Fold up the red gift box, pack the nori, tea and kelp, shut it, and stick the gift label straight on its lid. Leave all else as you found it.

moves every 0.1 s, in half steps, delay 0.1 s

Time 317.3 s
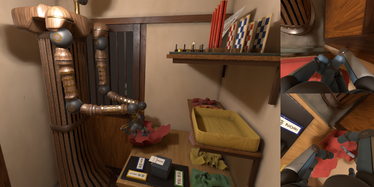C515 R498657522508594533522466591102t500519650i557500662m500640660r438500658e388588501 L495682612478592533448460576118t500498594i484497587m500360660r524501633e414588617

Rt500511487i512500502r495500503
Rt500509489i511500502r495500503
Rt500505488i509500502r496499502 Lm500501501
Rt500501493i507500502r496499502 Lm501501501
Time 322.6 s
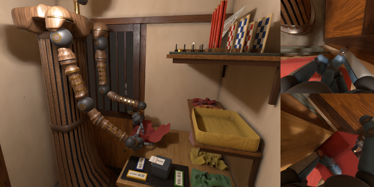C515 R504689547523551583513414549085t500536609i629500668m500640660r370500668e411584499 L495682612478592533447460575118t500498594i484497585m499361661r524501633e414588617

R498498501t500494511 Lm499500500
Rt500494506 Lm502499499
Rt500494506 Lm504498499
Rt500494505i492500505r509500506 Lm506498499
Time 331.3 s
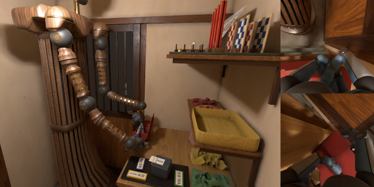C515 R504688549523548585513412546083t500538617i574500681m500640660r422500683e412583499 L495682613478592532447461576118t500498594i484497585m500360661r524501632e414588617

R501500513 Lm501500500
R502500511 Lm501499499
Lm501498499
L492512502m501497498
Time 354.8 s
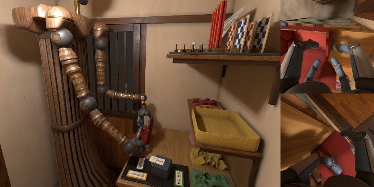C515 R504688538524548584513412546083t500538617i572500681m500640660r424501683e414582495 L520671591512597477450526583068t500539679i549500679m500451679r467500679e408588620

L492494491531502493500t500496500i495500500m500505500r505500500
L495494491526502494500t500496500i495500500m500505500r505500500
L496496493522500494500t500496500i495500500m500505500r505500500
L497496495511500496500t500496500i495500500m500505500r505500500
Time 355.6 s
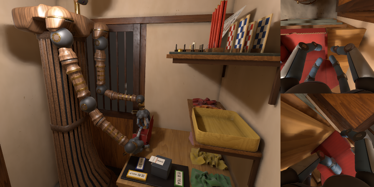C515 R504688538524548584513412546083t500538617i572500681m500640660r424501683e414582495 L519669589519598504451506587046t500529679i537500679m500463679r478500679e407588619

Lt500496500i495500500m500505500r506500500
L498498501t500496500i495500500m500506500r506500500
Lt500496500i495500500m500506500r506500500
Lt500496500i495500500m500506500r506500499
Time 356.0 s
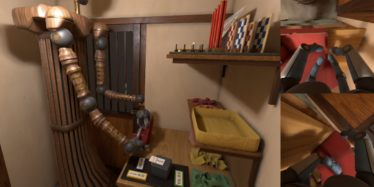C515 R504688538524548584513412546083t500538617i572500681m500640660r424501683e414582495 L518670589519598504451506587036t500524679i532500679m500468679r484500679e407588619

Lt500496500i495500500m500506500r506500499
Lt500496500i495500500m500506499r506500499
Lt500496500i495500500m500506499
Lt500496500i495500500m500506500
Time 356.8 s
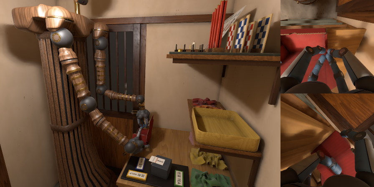C515 R504688538524548584513412546083t500538617i571500681m500640660r424501683e414582495 L518670589519598504451506587013t500514679i520500679m500482679r493499679e407588619

Lt500493499i494500499m500507499
Lt500493498i494500499m500508498
Lt500494498i494500499m499509498
L497500499i494500500m499509498
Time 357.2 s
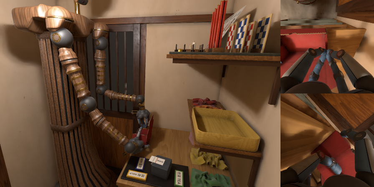C515 R504688538524548584513412546083t500538617i571500681m500640660r424501683e414582495 L518670589519598504451506587006t500511681i513500679m501485681r492498680e407588619

L497510499i493500499
L498518501t500492496i494500497m499509495r507502497
L498518501i494500496m499510495
L498514501m499509495r506502497
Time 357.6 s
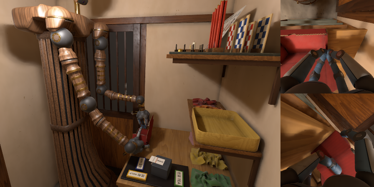C515 R504688538524548584513412546082t500538617i571500681m500640660r424501683e414582495 L518671589519598504451506587005t500511682i511500681m501486682r491498680e407588619

L498512501i494500496m499510495r506502496
L498512501i494500497r506501496
L498514501
L498514501m500509494
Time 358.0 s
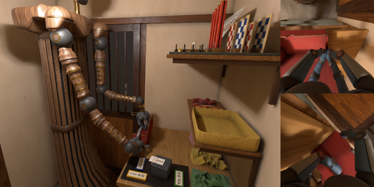C515 R504688538524548584513412546082t500538617i571501681m500640660r424501683e414582495 L518674589519598504451506587004t500511681i510500679m501487682r492498680e407588619

Lt500493496i496499498
Lm500509495
L499512503t500494496i497499498
Lr505501496
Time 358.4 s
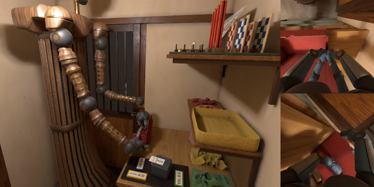C515 R504688538524548584513412546083t500538617i570501681m500640660r424501683e415582495 L518674589519598504451506587005t500511681i509500678m502486681r492498680e408588619

Lm500509495
Li497498499r505501497
hold
R500498500 Lt500495496i498498499
Lt500495497
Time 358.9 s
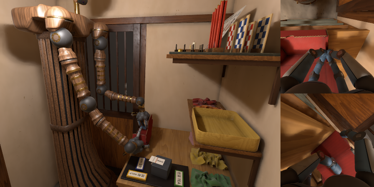C515 R504688538524548584513412546083t500538617i571501681m500640660r424501683e415582495 L518675589519598504451506587005t500511680i510500677m502486681r492498679e408588619

Lt500495497m501508496r505501497
Li498497499
hold
L497504502497500499500t500498498i501497500m500505496r501501498
L498496504492500498500t500509499i511497502m500494498r490500500
L499488503489500497500t500521499i522497502m500483498r479500500
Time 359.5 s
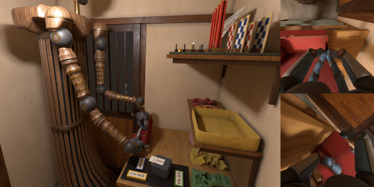C515 R505688538524548584513412546083t500538617i570500681m500640660r424501683e415582495 L518675589519598502451508587007t500512680i511499677m502486680r491498678e407588619

L498480501489500497500t500524500i525498502m500479499r474500501
L498482501492500498500t500516500i517500501m500484500
Lt500506500i508501501r490501501
Lt500500499m499498501
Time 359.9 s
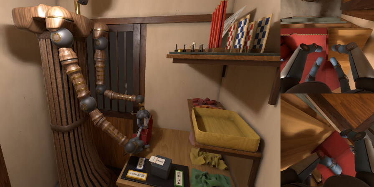C515 R505688538524548584513412546082t500538617i570500681m500640660r424501683e414582495 L519672589520598496451514586047t500535679i533497679m502468678r469498678e405588620

Lt500499500i500501500r500501500
Lt500498500i499501500m499501500
hold
Li499501500m499501500r501501500
Li499501500
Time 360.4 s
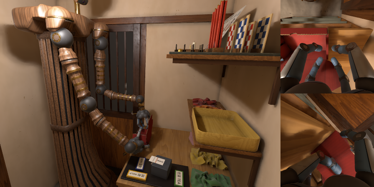C515 R505688538524548584513412546083t500538617i570500681m500640660r424501683e414582495 L519672589520598495452514586049t500534679i535498679m501466679r466499679e405588620

L498504501
L500514500t500499500i499501500m499501500r501500500
L502524499
L503532498499500498500
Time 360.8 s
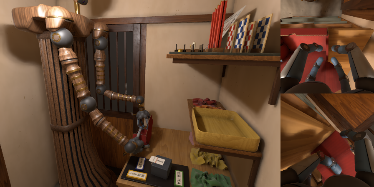C515 R505688538524548584513412546083t500538617i570501681m500640660r424501683e414582495 L519674589520598495452514586046t500533679i534500679m500467679r467500679e405588620

L503540498498500497500
L503544498498500497500
L505540497500500496500
L503534498500500496500
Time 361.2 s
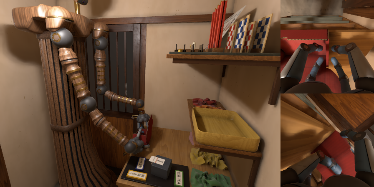C515 R505688538524548584513412546083t500538617i570500681m500640660r424501683e414582495 L520682589521598494452516586046t500533679i533500679m500467679r467500679e407588619

L502524499
hold
hold
hold
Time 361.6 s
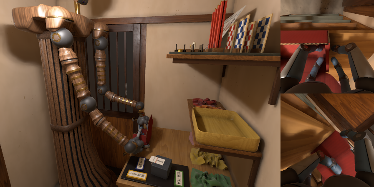C515 R505688538524548584513412546082t500538617i570500681m500640660r424501683e414582495 L521687589523597494452517586046t500533679i533500679m500467679r467500679e409588619

hold
L497500499t500498500i497500500m500503500r503500500
Lt500496500i495500500m500506500r505500500
Lt500496500i495500500r505500500
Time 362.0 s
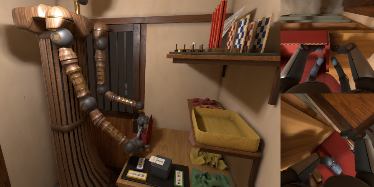C515 R505688538524548584513412546083t500538617i570501681m500640660r424501683e414582495 L521688589523597494452517586043t500532679i532500679m500469679r468500679e408588619

Lt500496500i495500500m500506500r505500500
Lt500496501i495500500m500506500r505500500
Lt500496501i494500500m500506500r505500500
Lt500495500i494500500m500506500r506500500
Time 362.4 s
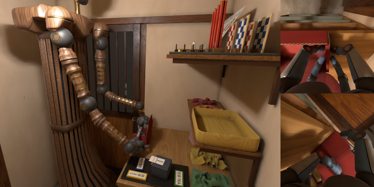C515 R505688538524548584513412546083t500538617i570501681m500640660r424501683e414582495 L521688589523597494452517586031t500526679i526500679m500476679r474500679e408588619

Lt500494500i494500500m500506500r506500500
Lt500494499i494500499m500506499r506500499
Lt500494499i494500499m500507499r506500499
Li494500499m500502499r501500499
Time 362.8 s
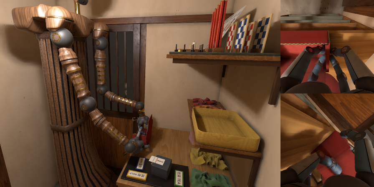C515 R505688538524548584513412546082t500538617i570500681m500640660r424501683e414582495 L521688589523597494452517586019t500520679i519500679m500481680r480500679e408588619

Lt500495497i493500496m500509495r508500496
Lt500487492i482500488m500520487r520500488
Lt500480487i472501480m499531479r530499480
Lt500479486i472502480m498531478r530498479
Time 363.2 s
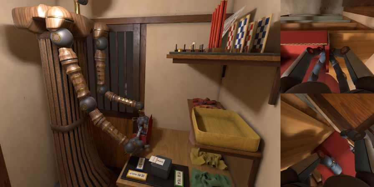C515 R505688538524548584513412546083t500538617i570500681m500640660r424501683e414582495 L521688589523597494452517586012t500517678i515498677m502485678r484502677e408588619

Lt500480488i473503482m497529480r527497482
Lr526496482
Li474504482m496528480
Lt500481488r525495483
Ri513500500r489500499
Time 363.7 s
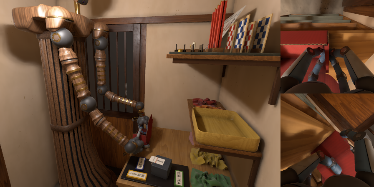C515 R505688538523548584513412546083t500538617i570500681m500640660r424501683e414582495 L521688589523597494452517586010t500516677i514498676m502486677r486503676e408588619

Ri514500499r486500499
Ri514500499r486500498 Li474505482m495529480r525494483
Ri513500499r490500499
Ri507500500r495500500
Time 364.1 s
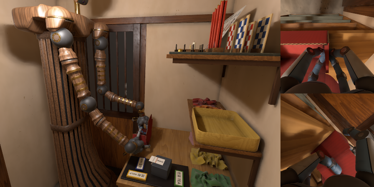C515 R505688538524548584513412546082t500538617i582500681m500640660r413501682e414582495 L521688589523597494452517586010t500516677i514498676m502486677r486502676e408588619

Ri505500500 Li474507482r525493483
Ri504500500r498500501
Rr497500501
Ri504500500r497500500
Ri503500500r496500500 Lt500480487i474508482m494528480r525492483
Ri503500500
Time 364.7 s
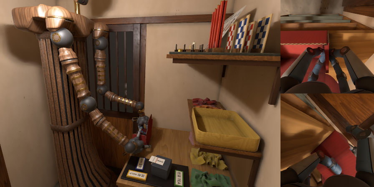C515 R505688538524548584513412546083t500538617i593500681m500640660r405501682e414582495 L521688589523597494452517586010t500516677i514498676m502486677r486502676e408588619

Ri503500500
Ri503500500
R497496499498498501500i503500500 Lt501480487i474509482m493529480r525491483
R494490490492498502500
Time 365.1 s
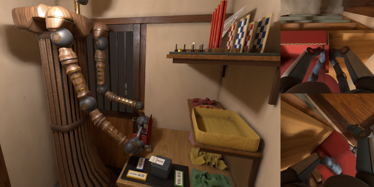C515 R505688538524548584513412546083t500538617i597500681m500640660r402501682e414582495 L521688589523597494452517586010t500516677i514498676m502486677r486502676e408588619

R488482479483500503500
R479476473478504506500 Lt501480487i474510482r525490483
R477470469475506508500
R474466469476512510500
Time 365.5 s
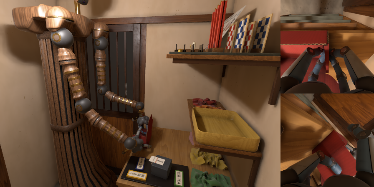C515 R502686534522558578516419556083t500538618i599500681m500640660r402501682e403586497 L521688589523597494452517586010t500516677i514498676m502486677r486502676e408588619

R471464471477522509500 Lt501480487i474511482m492529480r525489483
R466464471479528508500
R466462471479528508500
R469460475480528510500
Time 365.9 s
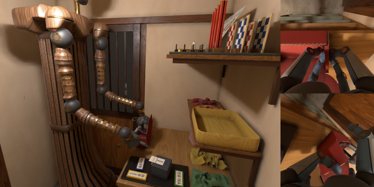C515 R496678527527573563531432566083t500538617i599500681m500640660r402501682e382588500 L521688589523597494452517586010t500516677i514498676m502486677r486502676e409588619

R470460481481528511500i500500499r499500499 Lt501480487i474512482r525488483
R470462485482528513500i501500499r497500498
R471462490483528515500r496499497
R472462491485530514500i501500499r497499498
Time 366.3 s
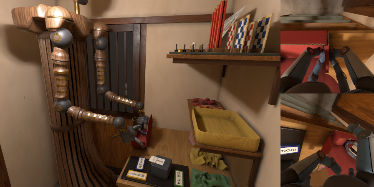C515 R490670521532584544551445567083t500538617i598500680m500640660r401501681e367587501 L521688589523597494452517586010t500516677i514498676m502486677r486502676e409588619

R473460493485530514500r500500499
R473458493482528513500r502500499 Lt501480487i474513482m491529480r525487483
R474454495480528510500
R479450496478526506500
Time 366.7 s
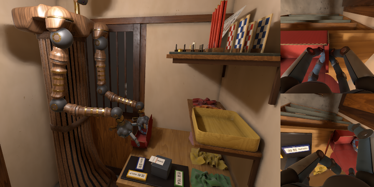C515 R484662519531591526570460559083t500538617i599500679m500640660r400500679e359586502 L521688589523597494452517586010t500516677i514498676m502486677r486502677e409588619

R483448499476524503500 Lt501480486i474514481m490529479r525486482
R487454498479520501500 Lt501480486
R492468498484514500500 Lt501480486
R496484500491506501500 Lt501480486i474515481r525485482
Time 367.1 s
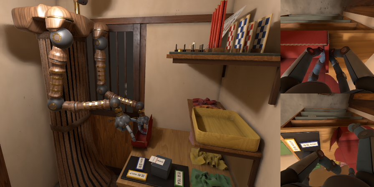C515 R480651517532595505581470550083t500538617i599500679m500640660r401500679e354585503 L521688589523597494452517586010t500516677i514498676m502486677r486502677e409588619

R498494501 Lt501480487
Lt501480487
R497500499500500500500 Lt501480487
Lt501480487i474516482m489529479
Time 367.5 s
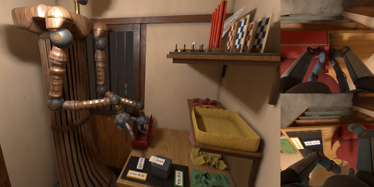C515 R480649517532595500583472549083t500538617i599500679m500640660r401500679e355585503 L521688589523597494452517586010t500516677i514499676m502486677r486502677e409588619

Rt500495510i501500499m500498501r499500500 Lt501480487r525484482
Rt500477537i504500500m500490507r496500500 Lt501480487
Rt500436562i507500500m500480513r493500500 Lt501480487
Rt500386555i509500500m500474516r492500500 Lt501480487i474517481
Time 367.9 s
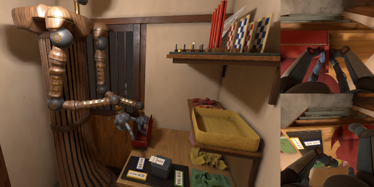C515 R480649517532595500583472549086t500531632i601500679m500638662r399500679e354585503 L521688589523597494452517586010t500516677i514499677m501486677r486502677e409588619

Rt500386525m500478512r494500500 Lt502480487
Rt500427501 Lt502480487r525483482
Rt500464492 Lt502479487m488529479
Rt500483494 Lt502479487
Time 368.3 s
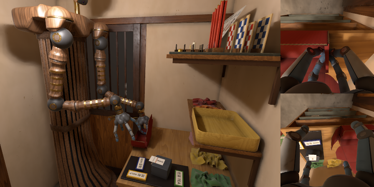C515 R480649517531595500583472549188t500403683i610500679m500611678r390500679e355585503 L521688589523597494452517586010t500516677i514499677m501486677r485501677e409588619

Lt502479487
Rt500500499i500500499m500498500r501500500 Lt502479486
Rt500515504i487500504m500486504r514500504 Lt502479486
Rt500522506i486500504m500486504 Lt502479486
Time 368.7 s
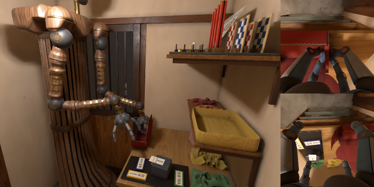C515 R480649517531595500583472549195t500393679i609500679m500608679r391500679e355585503 L521688589523597494452517586010t500516677i514499677m501486677r485501677e409588619

Rt500522506i486500504m500486504r514500504 Lt502479486
Rt500522504i486500503m500486503r514500503 Lt502479486
Rt500522503i486500503m500486503r514500503 Lt502479486m487530478
Rt500520501i486500502m500486502r514500502 Lt502479486
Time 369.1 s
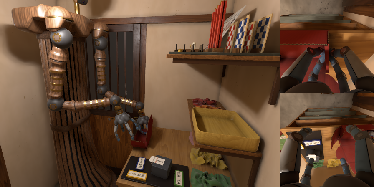C515 R480649517531595500583472549148t500422687i591500684m500590684r410500684e355585503 L521688589523597494452517586010t500516677i514499677m501486677r485501677e409588619

Rt500515499i485500501m500486501r515500501 Lt502479486
Rt500509499i485500501m500486501r515500501 Lt502479486
Rt500507498i486500500m500486500r514500500 Lt502479486i475517481
Rt500508498i486500500m500486500r514500500 Lt502479486
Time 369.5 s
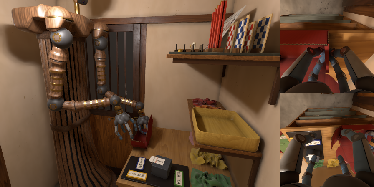C515 R480649517531595500583472549113t500441686i573500686m500573685r428500686e355585503 L521688589523597494452517586010t500516677i514499677m501486677r485501677e409588619

Rt500509497i486500499m500486499r514500499 Lt502479486
Rt500509497i486500499m500486499r514500499 Lt502479486
Rt500515495i475500494m500475494r524500494 Lt502479486m486530478
R502502496r520500494 Lt502479486
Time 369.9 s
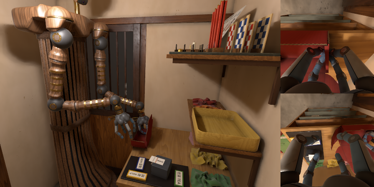C515 R480649517531595500583472549084t500452683i556500685m500556684r445500685e355585503 L521688589523597494452517586010t500516677i514499677m501486677r485501677e409588619

R506504494 Lt502479486
R509506492501500502500t500502499 Lt502479486
R513508490500500504500i499500499m500499499 Lt502479486
R514510489 Lt502479486
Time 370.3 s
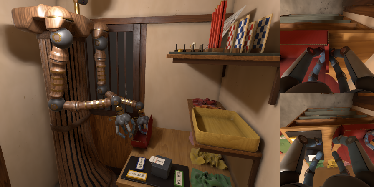C515 R482650515530595501583473549056t500462679i538500679m500538679r462500679e356586503 L521688589523597494452517586010t500516677i514499677m501486677r485501677e409588619

R513510490501500502500 Lt502479486i475517482
R513510490501500502500 Lt502479486
R513508490501500502500 Lt502479486
R513508490501500502500 Lt502479486m485530478
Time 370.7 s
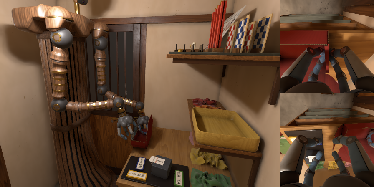C515 R486653513529596501583474549056t500462679i538500679m500538679r462500679e361586503 L521688589523597494452517586010t500516677i514499677m501486677r485501677e409588619

R513510490499500503500 Lt502479486
R513508490499500503500 Lt502479486
R513508490501500502500 Lt502479486
R513510490501500502500 Lt502479486
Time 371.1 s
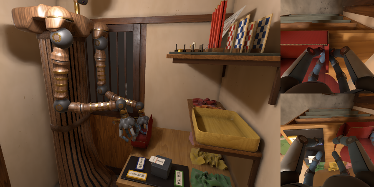C515 R489655511527596501584476549056t500462679i538500679m500538679r462500679e365587503 L521688589523597494452517586010t500516677i514499677m501486677r485501677e409588619

R513510490501500502500 Lt502479486
R513508490502500503500 Lt502479486
R512508488 Lt502479486
R512510488499500503500 Lt502479486
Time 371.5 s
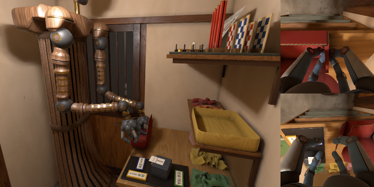C515 R492657509525597503584477549056t500462679i538500679m500538679r462500679e370588503 L521688589523597494452517586010t500516677i514499677m501486677r485501677e409588619

R514510489499500503500 Lt502479486
R513518490 Lt502479486m484530478
R509528492501500502500 Lt502479486
R504540495 Lt502479486
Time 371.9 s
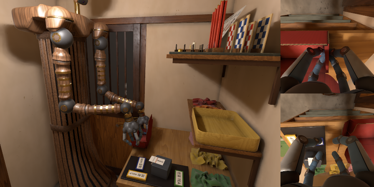C515 R495661507523597502585479549056t500462679i538500679m500538679r462500679e374588502 L521688589523597494452517586010t500516677i514499677m501486677r485502677e409588619

R500548500 Lt502479486
R497550502 Lt502479486
R497546502 Lt502479486
R502524511 Lt503479486
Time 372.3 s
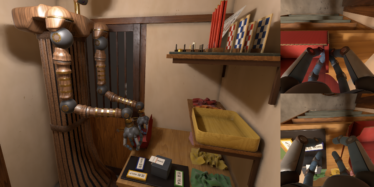C515 R496672506522597503585479549056t500462679i538500679m500538679r462500679e377588502 L521688589523597494452517586010t500516677i514499677m501486677r485502677e409588619

R505496525 Lt503479486
R508480537503500498500 Lt503479486
R510474545506500499500 Lt503479486
R511476549508500498500 Lt503479486
